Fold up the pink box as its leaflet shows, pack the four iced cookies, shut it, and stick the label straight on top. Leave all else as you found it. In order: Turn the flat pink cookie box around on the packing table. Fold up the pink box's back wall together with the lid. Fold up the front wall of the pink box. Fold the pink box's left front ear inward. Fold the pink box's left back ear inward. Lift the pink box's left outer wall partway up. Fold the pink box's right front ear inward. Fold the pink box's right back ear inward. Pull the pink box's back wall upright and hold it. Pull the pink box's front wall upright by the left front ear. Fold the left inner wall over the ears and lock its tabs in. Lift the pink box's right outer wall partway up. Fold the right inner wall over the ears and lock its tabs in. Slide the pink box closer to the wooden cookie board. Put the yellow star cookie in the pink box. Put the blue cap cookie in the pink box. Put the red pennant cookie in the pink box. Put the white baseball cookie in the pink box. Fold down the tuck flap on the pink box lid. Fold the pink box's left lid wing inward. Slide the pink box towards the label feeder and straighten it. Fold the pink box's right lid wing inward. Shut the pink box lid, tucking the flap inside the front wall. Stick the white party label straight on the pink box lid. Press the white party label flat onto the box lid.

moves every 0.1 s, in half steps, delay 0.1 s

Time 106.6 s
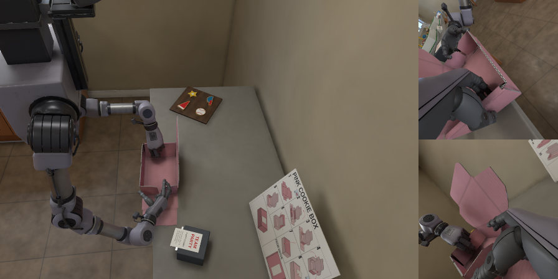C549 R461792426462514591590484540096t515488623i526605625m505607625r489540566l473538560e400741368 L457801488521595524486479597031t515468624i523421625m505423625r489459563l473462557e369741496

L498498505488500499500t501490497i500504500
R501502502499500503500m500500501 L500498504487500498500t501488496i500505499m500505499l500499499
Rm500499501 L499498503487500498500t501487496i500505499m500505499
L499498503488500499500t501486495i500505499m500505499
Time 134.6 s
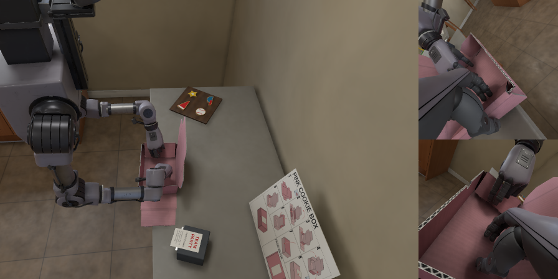C549 R467807446508600502505498600043t516517624i523575625m505575625r489540567l473538560e396741388 L458800485522595524488479597044t515483624i523423625m505423625r489460566l473462559e370741494

Rt499503500i500498500m500498499r500500499l500500499 Li500502500
Rt500508500i500496500m500496499r500500497l500500498 L498500501
Rt500513498i500494499m500494498l500500497 Lt500498500i500501500m500502500
Rr500500497 L499502503t500495500m500505500
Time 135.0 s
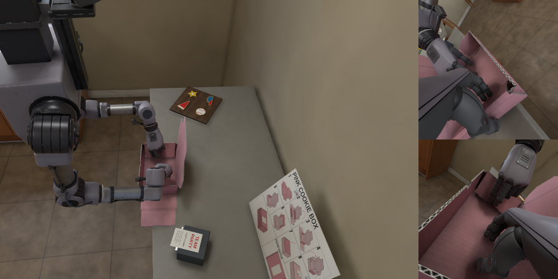C549 R467807446508600501506498600042t516517624i523575625m505573625r489540565l473538559e396741388 L458800485523594525488477597044t515483624i523423626m505423625r489460566l473462559e369741494

Rt500512499m500498500r500500497l500500498 L501504506m500505500
Rt500509500i500497500m500501501r500500497l500500498 L500504509499500503500t500495500m500502500
Rt500506500i500498500m500503501r500500497l500500498 L501504511t501494499i500504500m500503499r500500499
Rt500504501i500500501r500500497l500500498 L501504511r500500498l500500499
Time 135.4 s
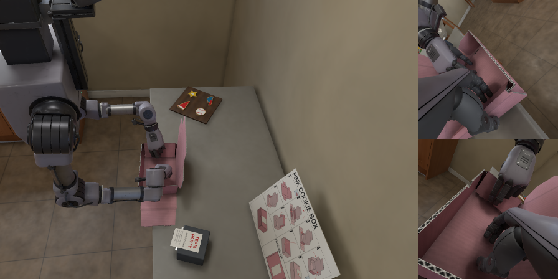C549 R467807445507600501506499600037t515520623i523572625m505570624r489540561l473538556e396741388 L458801486522594524488478597038t515478625i523424626m505426625r489460566l473462559e370741495

Rt500503500m500503500r500501498l500501498 L501504511i500504499l500500498
Rt500502500i500501500r500501500l500501499 Lr500500498
Ri500502500r500501502l500500501 L501502511503502501500
Rt500502501m500501501r500500503l500500502
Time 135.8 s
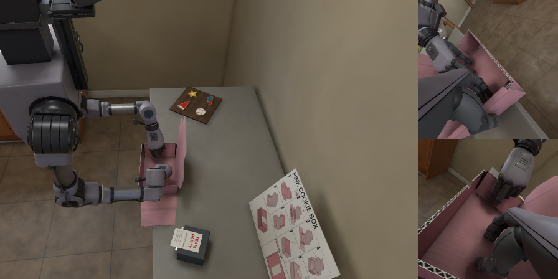C549 R467807446507600501505498600039t515519623i523572625m505573624r488541559l473539554e396741388 L458801487522595524488478597034t515475624i523425625m505426625r489460564l473462558e370741496

Rl500500502 L499502512
Rt500503501i500501501 L500502513
Rm500499500 L499502514
hold
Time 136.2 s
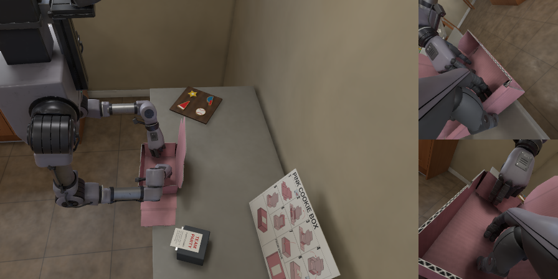C549 R467807445508600501505499600039t516520624i523573625m505574625r489541562l473538556e396741388 L458801487522595524489478597034t516474624i523424625m505425625r489460563l473462557e371741496

Rt500501500m500500499 L499502512
Rm500501500r500500501l500500501 L500502513
Ri500502500 L499502514502498499500
R492526502502498499500t500501501r500500502 L499502514497498499500
